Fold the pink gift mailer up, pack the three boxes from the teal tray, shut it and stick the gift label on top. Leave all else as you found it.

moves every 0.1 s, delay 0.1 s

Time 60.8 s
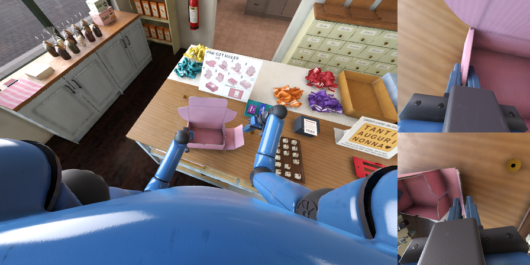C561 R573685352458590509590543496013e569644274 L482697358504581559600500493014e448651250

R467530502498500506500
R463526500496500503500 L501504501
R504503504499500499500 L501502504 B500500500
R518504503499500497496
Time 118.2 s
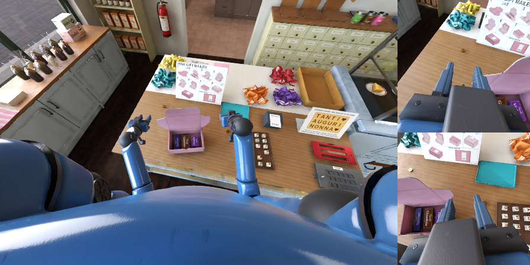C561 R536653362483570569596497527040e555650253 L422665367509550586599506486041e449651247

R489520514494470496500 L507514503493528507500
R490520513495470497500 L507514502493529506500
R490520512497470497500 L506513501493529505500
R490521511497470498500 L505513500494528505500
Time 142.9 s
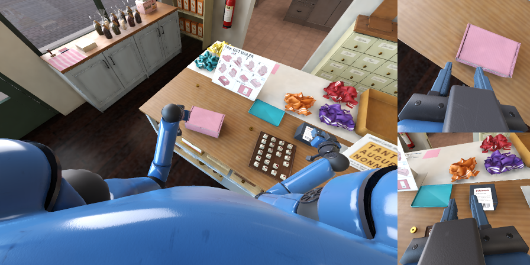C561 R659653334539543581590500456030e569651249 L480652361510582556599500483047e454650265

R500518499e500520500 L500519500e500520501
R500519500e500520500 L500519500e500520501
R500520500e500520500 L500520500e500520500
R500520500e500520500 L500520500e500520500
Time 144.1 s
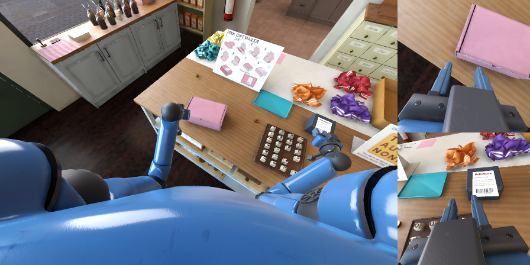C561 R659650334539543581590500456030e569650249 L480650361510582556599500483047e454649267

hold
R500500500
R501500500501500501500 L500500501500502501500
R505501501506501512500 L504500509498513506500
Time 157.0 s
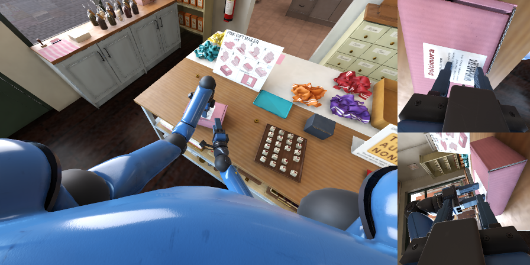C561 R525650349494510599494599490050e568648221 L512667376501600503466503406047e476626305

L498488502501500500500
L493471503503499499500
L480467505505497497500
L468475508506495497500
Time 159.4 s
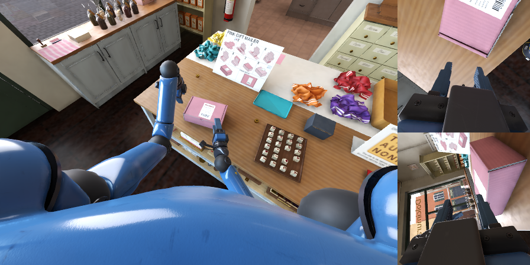C561 R524650348494510599494599490050e568648221 L476644386508596526484527405047e459631304

hold
hold
hold
hold
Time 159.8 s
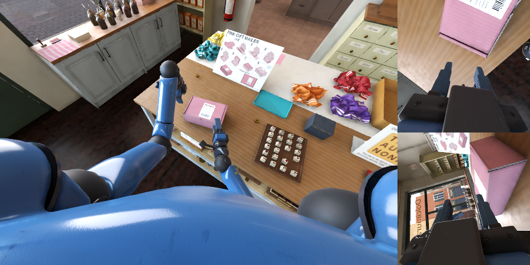C561 R524650348494510599494599490050e568648221 L476644386508596526484527405047e459631304

done
